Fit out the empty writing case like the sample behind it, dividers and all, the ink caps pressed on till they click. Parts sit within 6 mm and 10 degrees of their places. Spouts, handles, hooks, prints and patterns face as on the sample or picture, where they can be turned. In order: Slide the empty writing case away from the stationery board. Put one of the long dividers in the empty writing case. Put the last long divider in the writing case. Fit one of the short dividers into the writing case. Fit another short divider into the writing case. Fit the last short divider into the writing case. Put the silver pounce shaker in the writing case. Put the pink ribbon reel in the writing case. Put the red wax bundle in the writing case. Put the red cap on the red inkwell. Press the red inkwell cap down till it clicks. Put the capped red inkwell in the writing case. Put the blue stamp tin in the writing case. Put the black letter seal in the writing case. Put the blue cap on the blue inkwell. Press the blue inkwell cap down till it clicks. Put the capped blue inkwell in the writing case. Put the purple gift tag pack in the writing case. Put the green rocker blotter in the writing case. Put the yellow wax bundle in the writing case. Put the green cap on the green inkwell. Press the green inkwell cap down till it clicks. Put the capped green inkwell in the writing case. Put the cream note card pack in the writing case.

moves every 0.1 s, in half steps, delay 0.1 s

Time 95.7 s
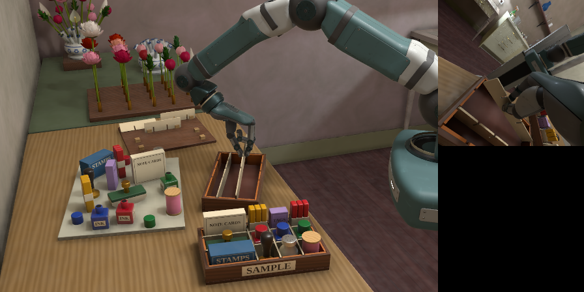C526 R515639529511597477597485479000t516540624i517553625m507545563e550545511

R491460468502494498500
R494470475502496498500t499509497
R496498487
R500524500
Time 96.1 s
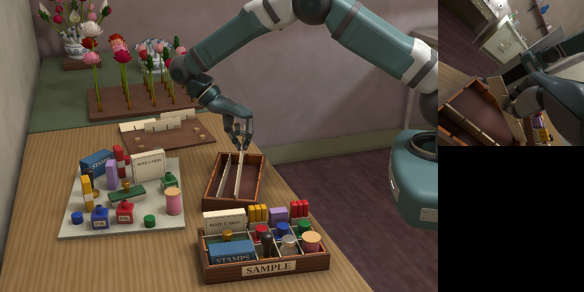C526 R513632524512597480597484482000t519541624i517554625m507545563e551542507

R502542510498500500500
R502546512498502502500
R502540510
R503528507
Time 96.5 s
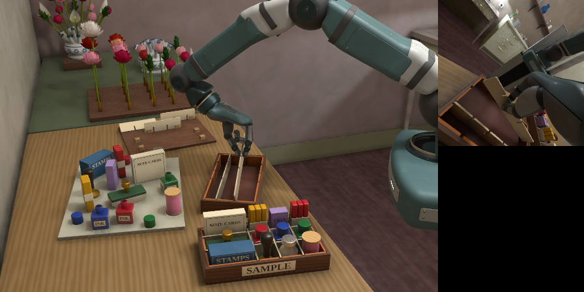C526 R513640526512597479597484481000t518541624i517554625m507545563e548546509

R503506509
R504486511498502500500
R506482515498502500500t498509497i501492497
R508488517498502500500
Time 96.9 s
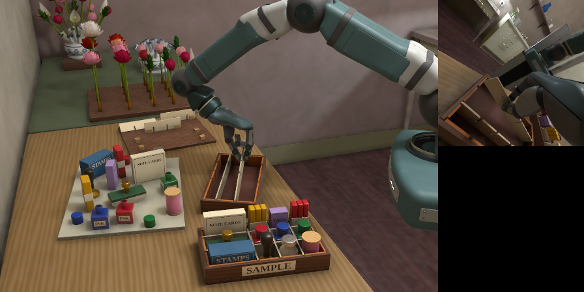C526 R514640528511597478597484480000t517541624i517554625m507545563e549546511

R504496513
R501500504500500500500
hold
hold
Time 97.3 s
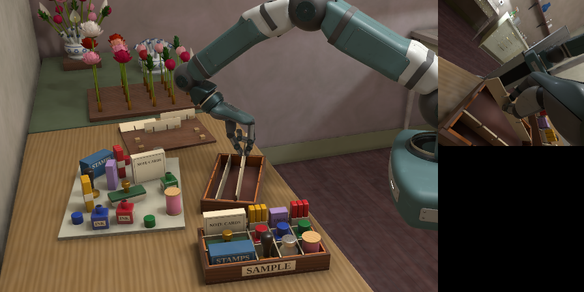C526 R515639530511597477597484479000t517541624i517554625m507545563e550546512

R500474500
R500450500500500500500
R500444500
R500450500
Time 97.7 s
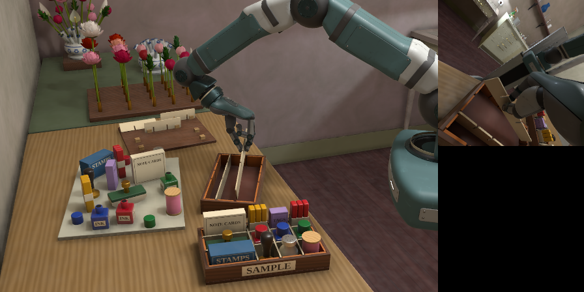C526 R515632530511597477597484479000t517541624i517554625m507545563e552542511

R500470500
R502490500
hold
hold
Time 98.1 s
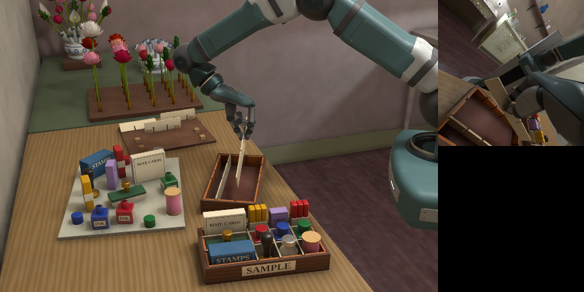C526 R515627530511597477597484479000t517541624i517554625m507545563e553540510

hold
B500500495
B500500487
B500500477
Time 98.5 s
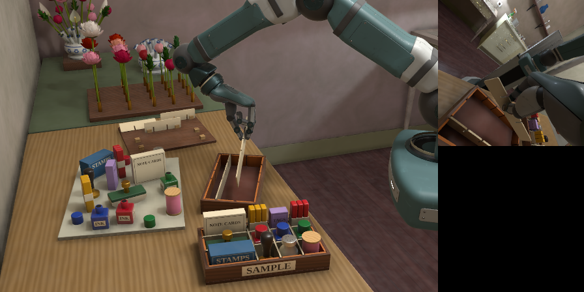C526 R515627531511597477596484478000t517541624i517554625m507545563e554540512

R500500502 B500500467
B500500458
R502500502 B500500450
B500500444
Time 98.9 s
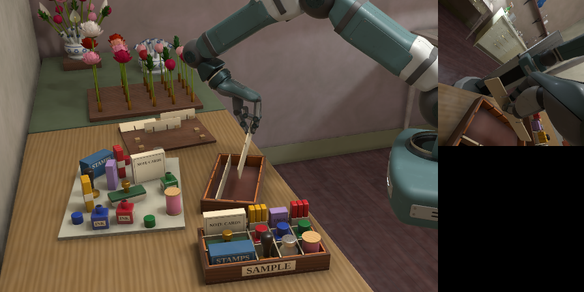C526 R522627542508597476594484468000t517541624i517554625m507545563e558540521

B500500437
Rt497508497i501491497 B500500431
R502500502 B500500426
B500500423
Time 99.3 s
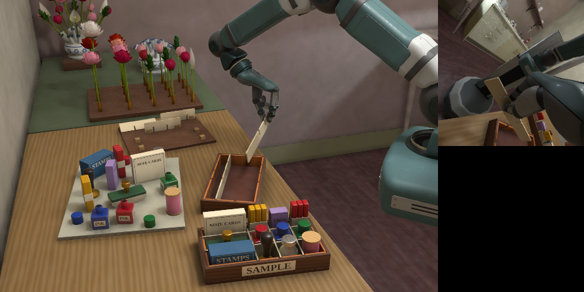C526 R537627562503597474586484451000t516541624i516554625m507545563e569540535

B500500420
B500500419
B500500418
B500500419
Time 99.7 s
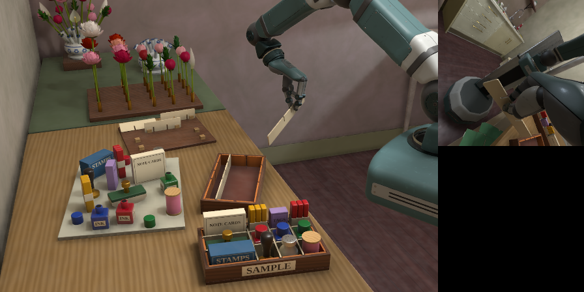C526 R560627583497597474571484432000t515541624i516554625m507545563e584540548

B500500420
B500500423
B500500427
B500500432
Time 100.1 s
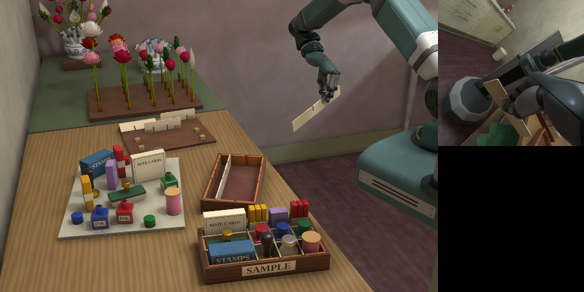C526 R587627596491597476553484417000t515541624i516554625m507545563e602540557

B500500439
B500500446
R498498500 B500500454
B500500462
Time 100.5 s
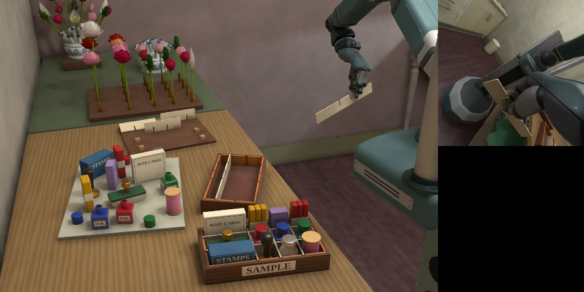C526 R609627602487597478538484409000t515541624i516554625m507545563e616540560

R498500500 B500500470
B500500480
R498500500 B500500489
B496500497
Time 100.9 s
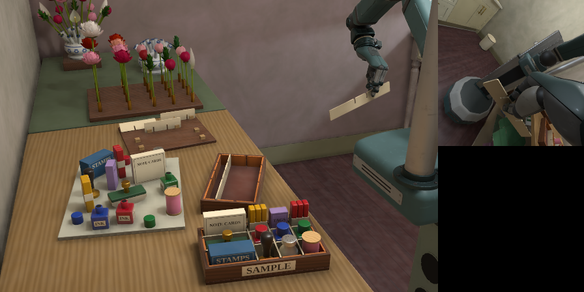C526 R619627604485597479530484406000t515541624i516554625m507545563e621540561

B484500500
B471500501
R501496494 B466500501
B474500501
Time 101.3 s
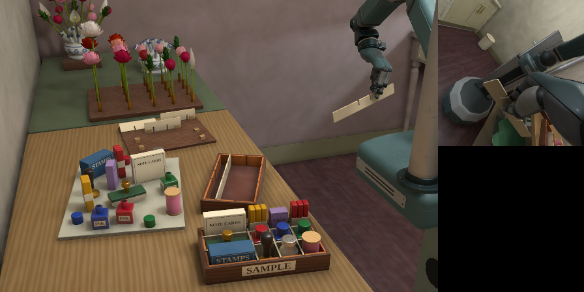C526 R621627596485597479530484406000t515541624i516554625m507545563e624540552

hold
B499500506
B502500515
B500500526
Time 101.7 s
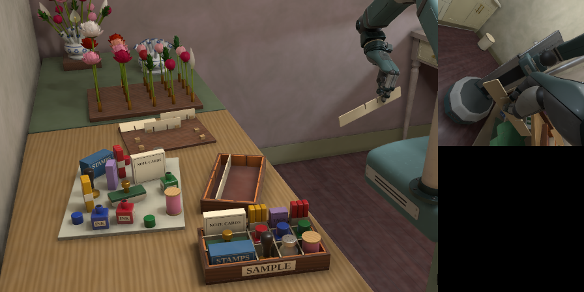C526 R620627592485597479531484406000t515541624i516554625m507545563e623540549

R498498498 B500500535
B500500543
Rt500507498i502490496 B500500551
R498500500 B500500558
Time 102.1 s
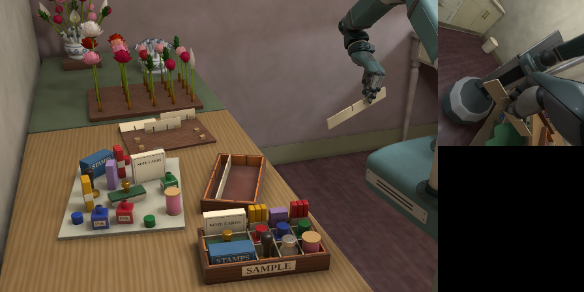C526 R606627589488597477542484410000t515541624i516554625m507545563e612540547

B500500565
B500500570
B500500575
R498500498 B500500578
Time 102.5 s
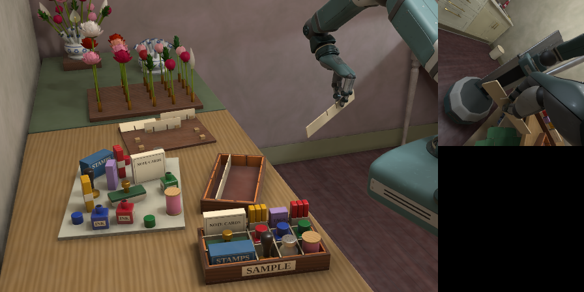C526 R582627581493597475559484421000t516540624i517553625m507545563e596541540

B500500581
B500500582
B500500582
B500500581
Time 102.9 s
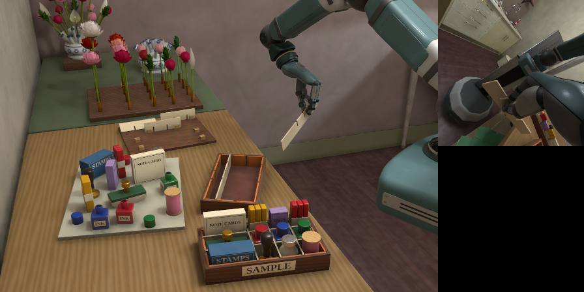C526 R555627565499597474576484437000t516540624i517553625m507545563e578540528

B500500579
B500500575
B500500570
B500500565
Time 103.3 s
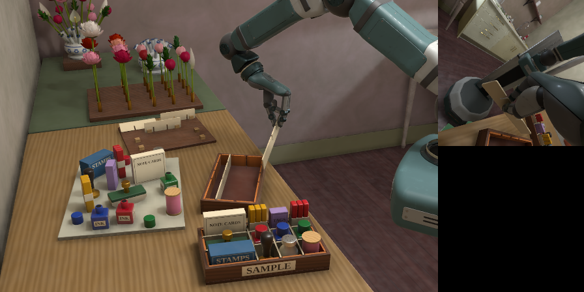C526 R534627544505597475589484456000t516540624i517553625m507545563e565540514

R502500502 B500500559
Rt499509497i501491497 B500500551
B500500543
B500500534
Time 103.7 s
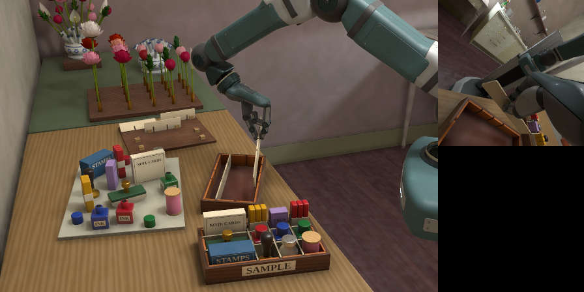C526 R522627526509597476595484472000t516540624i516554625m507545563e558541503

B500500525
R502500502 B500500516
hold
R502498502
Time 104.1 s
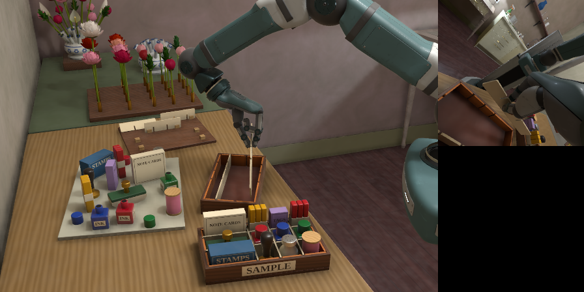C526 R519627518511597477596484478000t516540624i516554625m507545563e557540499

hold
hold
hold
R489514517496500501500
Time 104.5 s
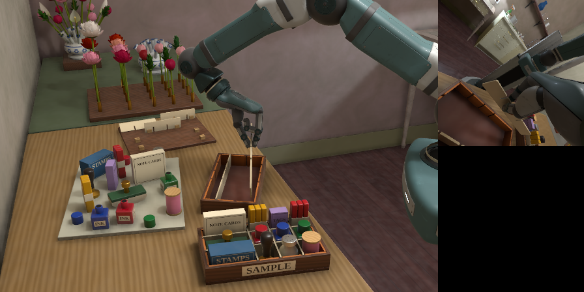C526 R519627518511597477596484478000t516540624i516554625m507545563e557540499

R479526531493498503500
R476530537493498505500
R482522528493498503500
R490512515
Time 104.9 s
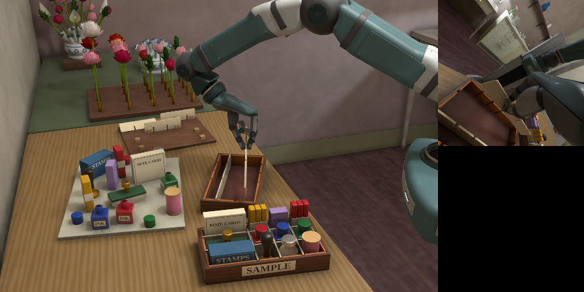C526 R515632524509596472597485480000t516540624i516554625m507545563e553549504

R495504505500500502500
hold
hold
R481512503493492503500
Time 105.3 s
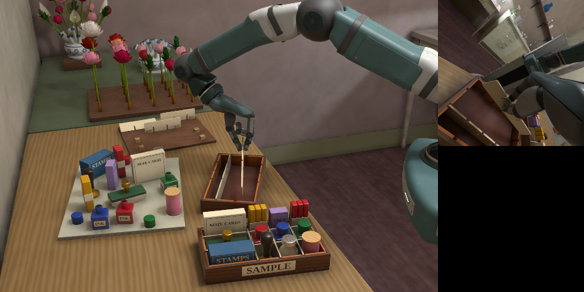C526 R514633526508596472597486480000t516540624i516554625m507545563e553550504

R464524509485484506500
R464530509485484506500
R477526507489488504500
R490516502493494503500
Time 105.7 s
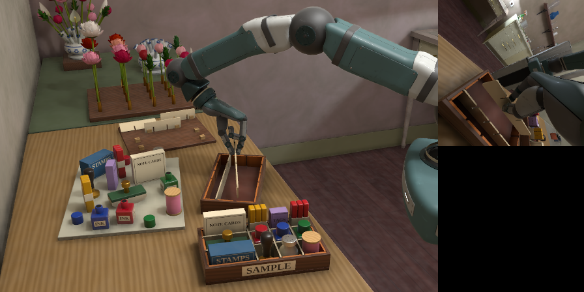C526 R508637527508593464599488491000t516540624i516554625m507545563e549560506

hold
hold
hold
R496498501
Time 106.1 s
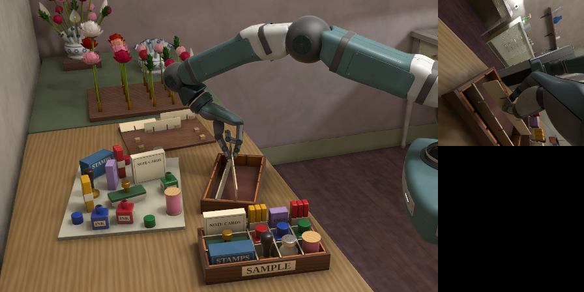C526 R507639527508592462599488493000t516540624i516554625m507545563e548562506

R491498503
R494504501
R498510500500500500500
R500512500
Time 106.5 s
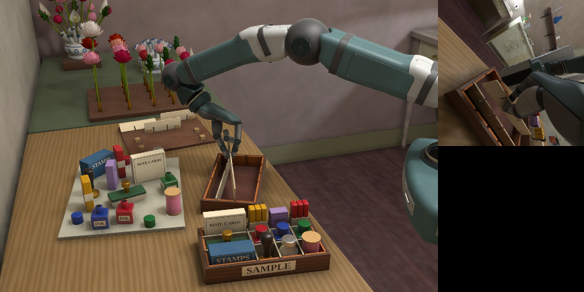C526 R506639527508592462599488493000t516540624i516554625m507545563e548564506

R500512500
hold
hold
hold
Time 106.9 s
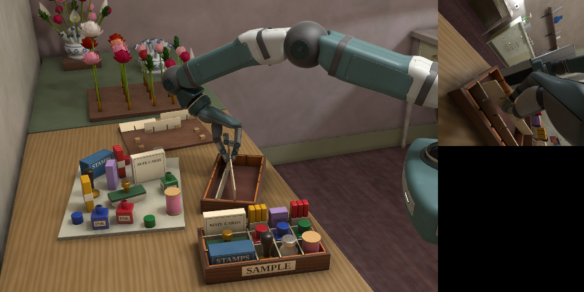C526 R506641527508592462599488493000t516540624i516553625m507545563e547564506

R506500499
R510500500502502500500
R514500500
R518500499502502500500
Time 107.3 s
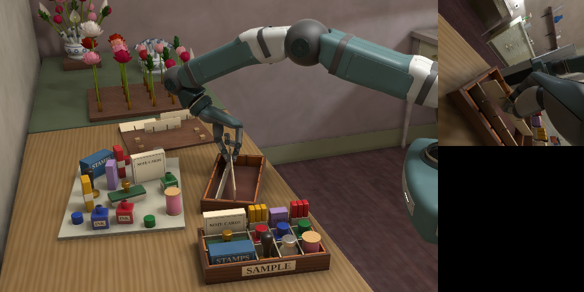C526 R507641527507593463599489492000t516540624i516553625m507545563e548562507

R522500499502504500500
R523498497
R521498497502502500500
R519500497502502500500
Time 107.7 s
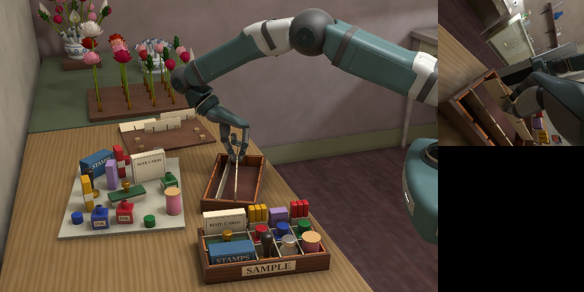C526 R512641527506593464599489489000t516540624i516554625m507545563e551556506

R516500498
R512500498500502498500
hold
hold
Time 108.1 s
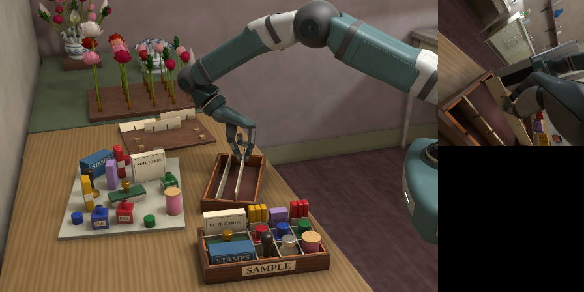C526 R515641527506593464599489488000t516541624i516554625m507545563e552554506

hold
R500502500
R500506500498498500500
R500510500
R500512500498498500500
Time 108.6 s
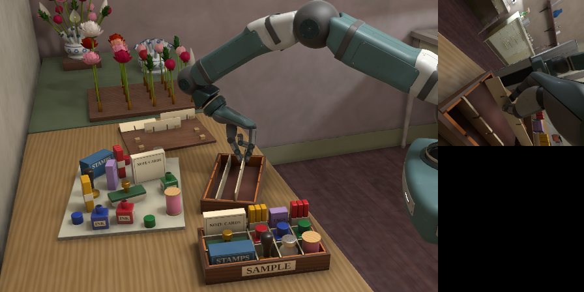C526 R515642527507593464599489488000t516541624i516554625m507545563e552555507

R500512500t498508497i502490496
R500512500498498500500
R500512500498498500500
R500512500498498500500
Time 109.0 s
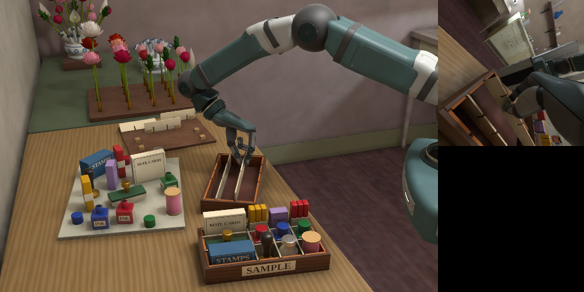C526 R515645527507592462599488489000t516540624i517553625m507545563e551557507

R500510500498498502500
R500512500498498502500
R502512498498498500500
R500512498
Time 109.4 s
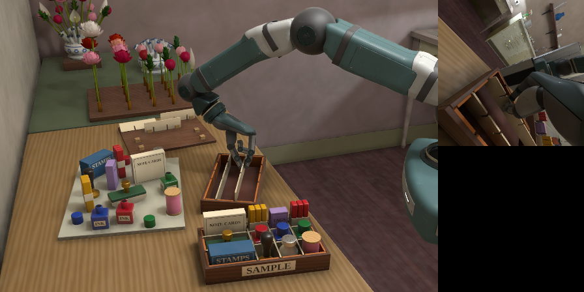C526 R515647527507592461599489491000t516540624i517553625m507545563e551558508

R500512498
R500512498
R500512498
R500512498
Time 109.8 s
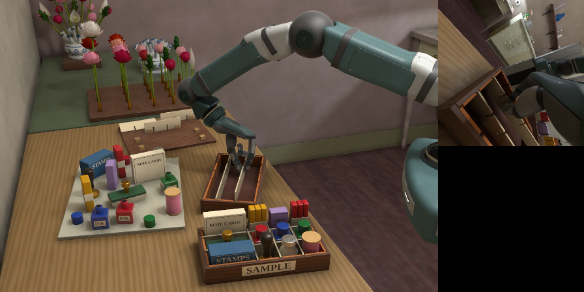C526 R515649527507592461599488491000t516540624i517553625m507545563e550560508

R500500500
R500498498
hold
hold
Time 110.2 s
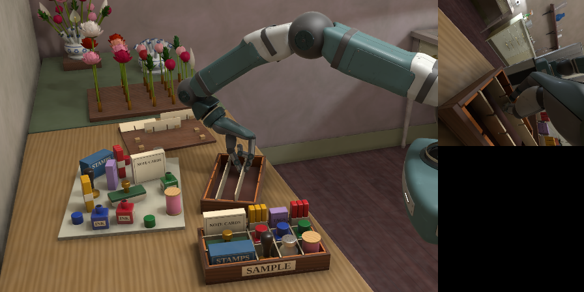C526 R515649527507592461599488491000t516540624i517553625m507545563e550560508

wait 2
R500502498
R500506500
R500508500
R500508500
